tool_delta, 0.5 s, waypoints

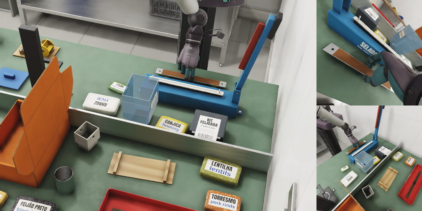R 176 1207 1365, 0 100 0, -26 0 -97, 27, tips 15 25 124, 23 67 125, 6 67 125, -10 40 61, -21 40 55. Base. Camera 2055, 3 71 70, 100 -4 0

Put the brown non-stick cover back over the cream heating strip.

R501500484500500500485t501514497i499493498m500494498r500500497l500501496 B500500500
